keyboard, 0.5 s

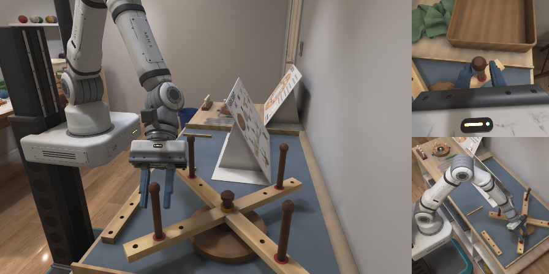R -99 313 419, -2 70 -71, -100 0 3, 34. Base. Camera 480, 0 39 92, 100 1 0

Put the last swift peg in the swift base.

> d2 r47 w67
